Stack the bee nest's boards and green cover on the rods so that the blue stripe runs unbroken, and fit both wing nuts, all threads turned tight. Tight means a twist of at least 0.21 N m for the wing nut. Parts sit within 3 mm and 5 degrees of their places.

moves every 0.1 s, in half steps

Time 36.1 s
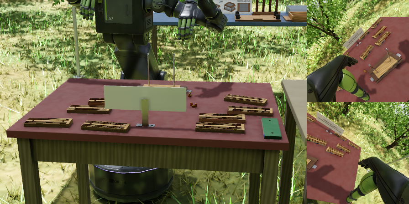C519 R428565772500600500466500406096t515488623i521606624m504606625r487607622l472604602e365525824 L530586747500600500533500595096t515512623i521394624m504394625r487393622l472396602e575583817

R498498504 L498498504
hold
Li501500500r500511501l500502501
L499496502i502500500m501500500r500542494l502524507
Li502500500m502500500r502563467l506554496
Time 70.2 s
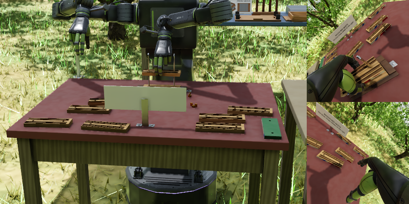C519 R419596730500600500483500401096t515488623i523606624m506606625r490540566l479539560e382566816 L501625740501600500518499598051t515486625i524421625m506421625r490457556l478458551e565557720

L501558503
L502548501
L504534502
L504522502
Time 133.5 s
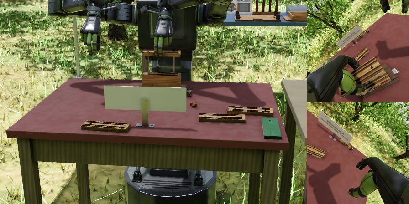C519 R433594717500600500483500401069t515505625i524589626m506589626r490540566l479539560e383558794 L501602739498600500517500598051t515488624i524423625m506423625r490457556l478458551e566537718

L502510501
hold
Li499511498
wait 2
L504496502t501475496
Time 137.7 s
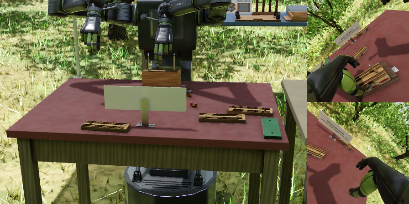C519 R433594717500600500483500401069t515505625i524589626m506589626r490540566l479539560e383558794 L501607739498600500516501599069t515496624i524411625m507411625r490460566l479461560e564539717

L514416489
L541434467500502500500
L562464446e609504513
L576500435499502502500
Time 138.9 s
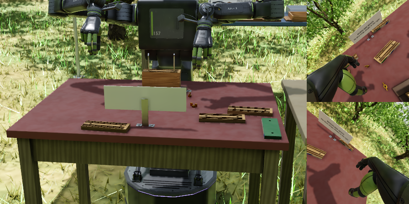C519 R433594717500600500483500401069t515505625i524589626m506589626r490540566l479539560e382558794 L543607700499600501521500598069t515496624i524411625m507411625r490460566l479461560e625559737

L576534430497502501500
L575534432
L575534432498502499500e527514536
L576536430498502499500
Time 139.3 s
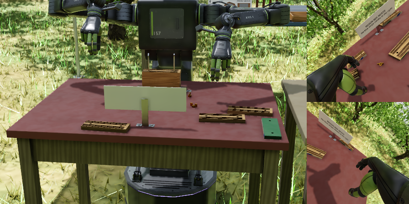C519 R433594717500600500483500401069t515505625i524589626m506589626r490540566l479539560e382558794 L560616684499600501523500597069t515496624i524411625m507411625r490460566l479461560e634564746

L576534430497502501500
L577536433
L574538436498502499500
L568542438
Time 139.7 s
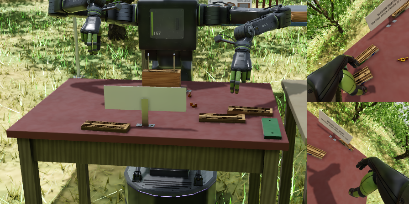C519 R433594717500600500483500401069t515505625i524589626m506589626r490540566l479539560e382558794 L576625669500600501525500597069t515496624i524411625m507411625r490460566l479461560e635568749

L553540450
L535536470
L515524487
L504508497
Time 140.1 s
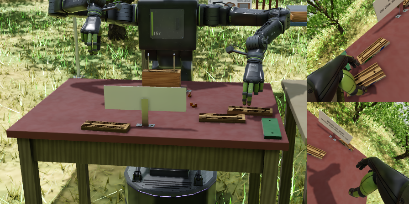C519 R433594717500600500483500401069t515505625i524589626m506589626r490540566l479539560e382558794 L585633661500600501525499597069t515496624i524411625m507411625r490460566l479461560e634570747

L501500503498500499500
hold
L499496502
hold
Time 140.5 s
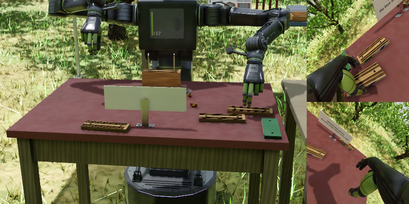C519 R433594717500600500483500401069t515505625i524589626m506589626r490540566l479539560e382558794 L585633661500600500525500597069t515496624i524411625m507411625r490460566l479461560e634570747

hold
L497496501
hold
L497496501
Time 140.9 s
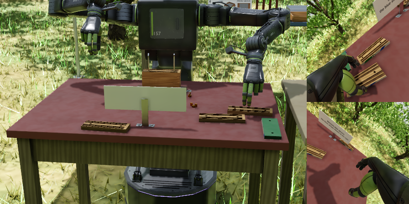C519 R433594717500600500483500401069t515505625i524589626m506589626r490540566l479539560e382558794 L584633661500600500525500597069t515496624i524411625m507411625r490460566l479461560e634570747

hold
L499496502
R502500501
R515506496500498500500
R530514488
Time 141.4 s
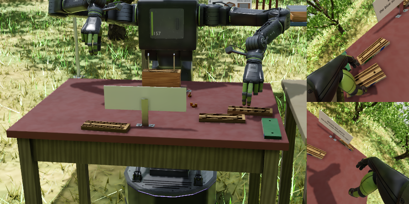C519 R434595717500600500484500401069t515505625i524589626m506589626r490540566l479539560e383558793 L584633661500600500525500597069t515496624i524411625m507411625r490460566l479461560e634570747

R551524478500496500500
R566532470500494500500
R574538467500492500500
R579540465498492499500
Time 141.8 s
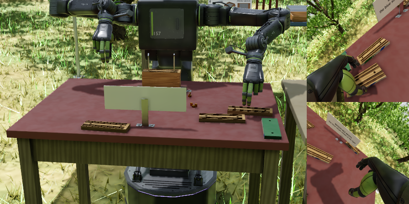C519 R448602710499600501488501401069t515505625i524589626m506589626r490540566l479539560e388557778 L584633661500600500525500597069t515496624i524411625m507411625r490460566l479461560e634570747

R580540463498492499500e545496417
R579540465500492500500e551500418 Le501494498
R579540465498494499500e554506422
R579540465498494499500
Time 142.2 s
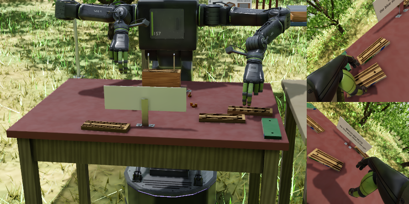C519 R465611702499600500494500400069t515505625i524589626m506589626r490540566l479539560e398557760 L584633661500600500525500597069t515496624i524411625m507411625r490460566l479461560e634569747

R579540465498492499500
R577542464500492500500
R577544464500492500500
R575544465499492497500e567524448
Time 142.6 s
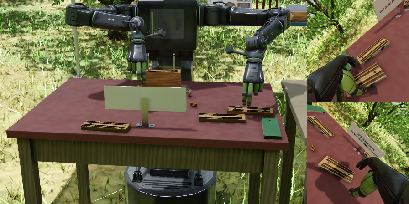C519 R483621693499600501500501400069t515505625i524589626m506589626r490540566l479539560e412562745 L585633661500600500525500597069t515496624i524411625m507411625r490460566l479461560e634569747

R569544469499494497500e563522457
R560544474498494499500
R539540484
R520528492
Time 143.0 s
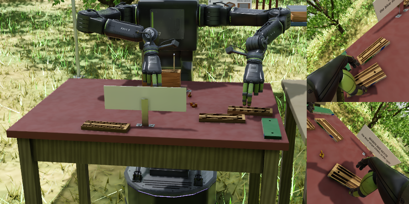C519 R496631687499600501504501400069t515505625i524589626m506589626r490540566l479539560e424567737 L585633661500600500525500597069t515496624i524411625m507411625r490460566l479461560e634569747

R505514498
hold
hold
hold
hold
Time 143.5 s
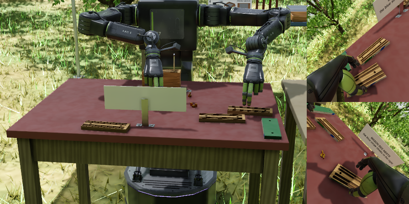C519 R497633686500600500504500400069t515505625i524589626m506589626r490540566l479539560e425569737 L585633661500600500525500597069t515496624i524411625m507411625r490460566l479461560e634569747

hold
R496498503
hold
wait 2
R497512501500498500500
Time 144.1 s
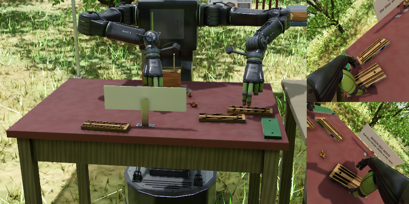C519 R497633686500600500504500400069t515505625i524589626m506589626r490540566l479539560e425569737 L584633661500600500525500597069t515496624i524411625m507411625r490460566l479461560e634569747

R496528503
R498540504
R499540502
R499534502e505516498
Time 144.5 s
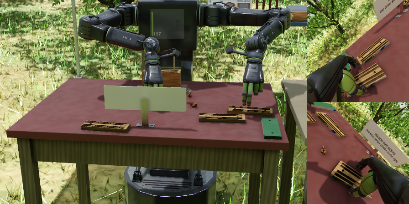C519 R497641686500600500505500400069t515505625i524589626m506589626r490540566l479539560e425574737 L584633661500600500525500597069t515496624i524411625m507411625r490460566l479461560e634569747

R499522502
R499510502
hold
hold
Rt500504500i500496500m500494500
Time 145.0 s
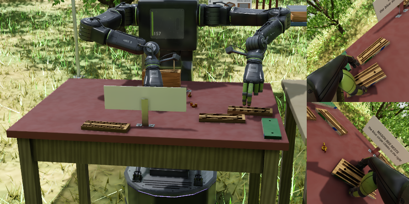C519 R497645686500600500505500400069t515505625i524589626m506589626r490540566l479539560e426575737 L584633661500600500525500597069t515496624i524411625m507411625r490460566l479461560e634569747

Rt500510500i500490500m500488500
Rt500510500i500490500
Rt500508500i500496500
Rt500498499m500498499
R498498504t501512499i499494499m500493498r500500499l500501499
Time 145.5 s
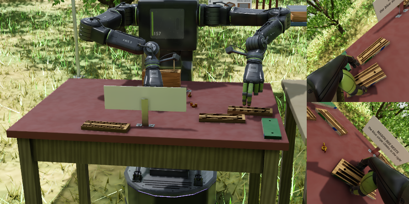C519 R497644686500600500505500400054t515511625i524581626m507580626r490540566l479539560e426575737 L584633661500600500525500597069t515496624i524411625m507411625r490460566l479461560e634569747

Rt502526496i499487498m499486496r500500497l501500497
Rt502536492i498483497m499483495l501500497
R499494502m499483495r500500497l501501497
R499478502t502536491i499481497m500480495r500500497l501501497
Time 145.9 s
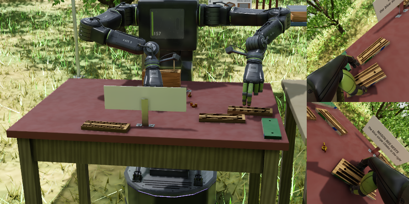C519 R497644686500600500505500400050t515514625i523579625m506578625r490540563l479539557e426575737 L584633661500600500525500597069t515496624i524411625m507411625r490460566l479461560e634569747

R498456504t502533492i499482497m500481495r500500497
R499434520500502500500t502530493i499484497m500483495r500500497l500500498
R503420539500504500500t501525495i499488498m499486496r500500497l500500498e494452504
R505416558500508500500t501520497i499490499m499489498l500500498e496446505
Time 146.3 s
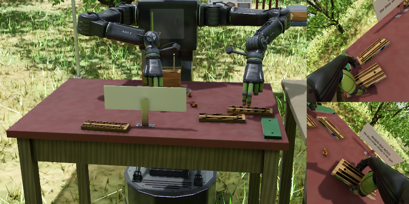C519 R497632690500600500503500400050t515513625i524578625m506578625r490540559l479540554e424568738 L584633661500600500525500597069t515496624i524411625m507411625r490460566l479461560e634569747

R505418572500510500500t501517498i499492499m500491498r500501498l500501498e500450504
R506420579500512500500t500515498i499493499e503454504
R507424581500512500500t500514498i500494499m500492498l500501499e510452503
R508426584502512501500t501516498i500493499m500491498r499501499l500501499e517450502
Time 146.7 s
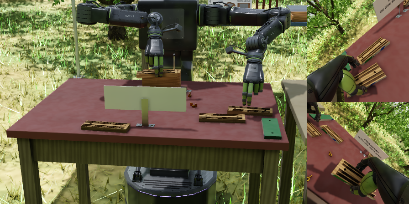C519 R499614706500600499495499400051t515512624i524578625m507578626r491541557l479541552e424557739 L584633661500600500525500597069t515496624i524411625m507411625r490460566l479461560e634569747

R508426584502512501500t501521497i499491499m499489498e521448502
R507430581502512501500t502525496i499489499m499487497r499501499e525448503
R506436574502512501500i499488498r500502499e527448504
R503448557502508501500e524448510
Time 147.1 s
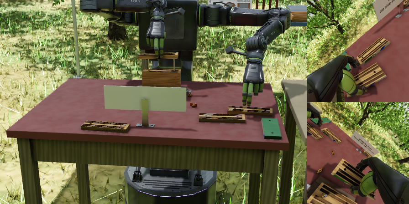C519 R501599723500600499485499401051t515512624i524578626m506578626r490542556l478542551e429545740 L585633661500600500525500597069t515496624i524411625m507411625r490460566l479461560e634569747

R504464538502504501500t501523496i499489498e517446515
R501484521e508466511
R498494508500502500500
hold
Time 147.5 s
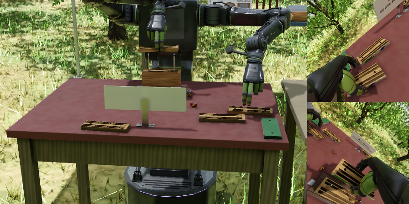C519 R502595728500600500483500401050t515512624i524578625m506577626r490543556l478542551e431538742 L585633661500600500525500597069t515496624i524411625m507411625r490460566l479461560e634569747

R499498502t501522497i499491499m500489497
hold
hold
R503500517
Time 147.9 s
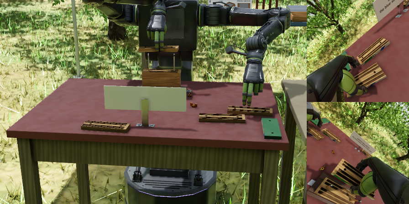C519 R502595728500600500483500401051t515512624i524578625m506578626r490543556l478542551e431538742 L584633661500600500525500597069t515496624i524411625m507411625r490460566l479461560e634569747

R506502534501500503500
R509502545500498504500e532472502
R510504547500498504500e536458509
R507512537e531476504
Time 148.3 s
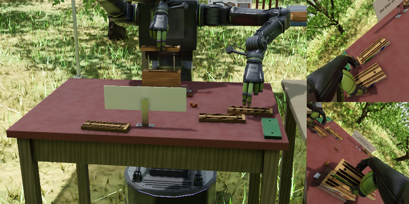C519 R504596737497600500484499401051t515512624i524578625m506578626r490543556l478542551e437532742 L585633661500600500525500597069t515496624i524411625m507411625r490460566l479461560e634569747

R502518523e521496497
R499520511
R498516504
R499514502
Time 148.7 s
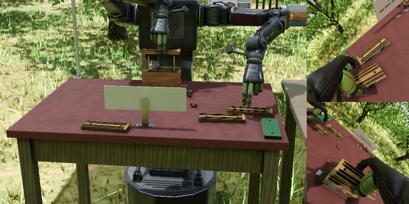C519 R505600739497600500484500401051t515512624i524578625m506578626r490543556l478542551e440533741 L584633661500600500525500597069t515496624i524411625m507411625r490460566l479461560e634569747

R499510502
R498506504
hold
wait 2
R499498502
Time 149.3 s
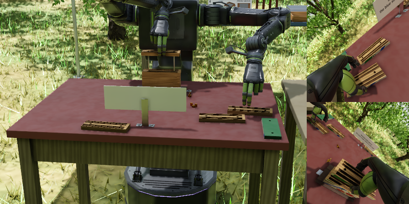C519 R505602739497600500484500401051t515512624i524578625m506578626r490543556l478542551e441534740 L584633661500600500525500597069t515496624i524411625m507411625r490460566l479461560e634569747

R499502502
R499508502
R499514502
hold
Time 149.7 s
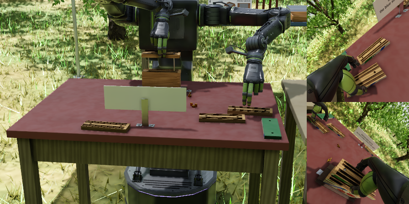C519 R505604739497600500484500401051t515512624i524578625m506578626r490543556l478542551e441535740 L585633661500600500525500597069t515496624i524411625m507411625r490460566l479461560e634569747

hold
R496498503
hold
hold
R499498502
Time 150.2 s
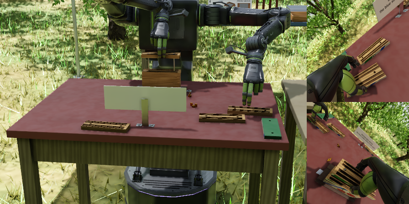C519 R505604739497600500484500401051t515512624i524578625m506578626r490543556l478542551e441535740 L584633661500600500525500597069t515496624i524411625m507411625r490460566l479461560e634569747

R499506502 L501506503
R499520502 L505518504500502500500
R499534502 L509530504
R499546502 L507536504
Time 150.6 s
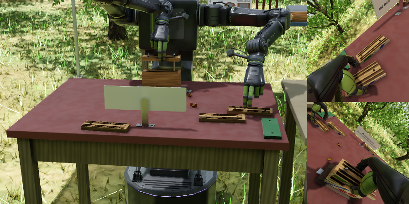C519 R505609739497600500484500401051t515512624i524578625m506578626r490543556l478542551e443538738 L586637661500600500526500597069t515496624i524411625m507411625r490460566l479461560e634570747

R499550502 L503534504
R496544503 L499526502
R496532503 L499514502
R499522502
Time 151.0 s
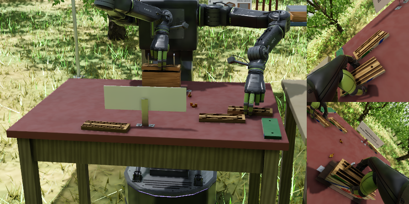C519 R505619739497600500484500401051t515512624i524578625m506578626r490543556l478542551e445544735 L586643661500600500526500596069t515496624i524411625m507411625r490460566l479461560e634572746

R499514502 L498498504
hold
hold
hold
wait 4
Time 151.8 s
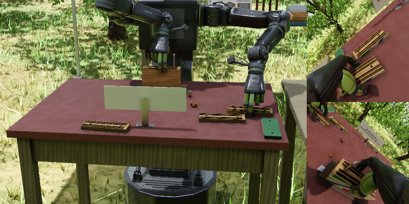C519 R505620739497600500484500401051t515512624i524578625m506578626r490543556l478542551e446545734 L586644661500600500526500596069t515496624i524411625m507411625r490460566l479461560e634572746

Rt501511499i500495500m500494499 Lt500488500i500512500m500512500
Rt500501500i500499500m500499500
Rt500498500i500502500m500502500 Lt500494500i500501500m500506500
Rt500496500i500504500m500504500 Lt500493499i499502500m500501499l500500499
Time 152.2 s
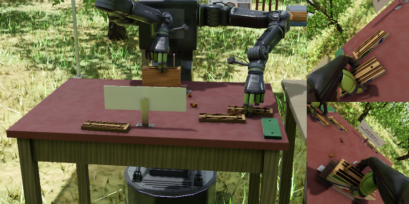C519 R505620739497600500484500401055t515510624i524579626m506579626r490543556l478542551e446545734 L586644661500600500526500596054t515488625i524418625m507419625r490460566l479461560e634572746

Rt500492500i500511500m500512500r500499502l500499501 Lt501479497i499509499m499507498r500500497l500500497
Rm500510500r500497503l501497503 Lt502467492i499518498m499515496
Rt500497500i500506500r500498506l500498505 Lm499516496r500500497l501500497
Rt500501500m500501500r500499504l500499503 Lt503466491i498521497m500520495r500500497l501499498
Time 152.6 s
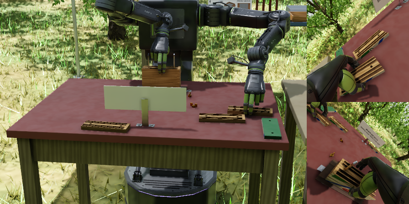C519 R505621739497600500484500401071t515503624i524589626m506589626r490540560l478539555e446545734 L586644661500600500526500596050t515484624i524420625m506419625r491460562l479461556e634572746

Rl500500502 Li498521496l501499498
Rr500500502l501500502 Lt503468492i498519497m500518496r500500497l500500498
R498486504i500499500 Lt502472494i499516498m499515497l500500498
R498466504r500500502 Lt502476495i499513498m499512497r499500497l500500498
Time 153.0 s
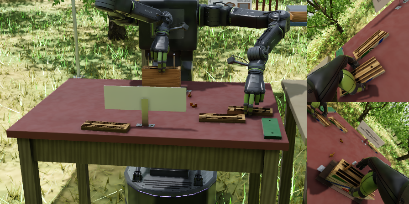C519 R505619739497600500484500401069t515505624i524589626m506589626r490541563l479539557e446544735 L586644661500600500526500596050t515486625i524421626m506420625r491460559l479460554e634572746

R499444502r500500502l500500502e487460518 Lt501481497i499511499m500510498l500499498
R499422502r500500502 Lt501484498i499509499m500508499r500499498
R496408503r500500502l500500502 L498498504t501486498i499508499l500499499
R491402500 Lt501485498r500499499l500499499
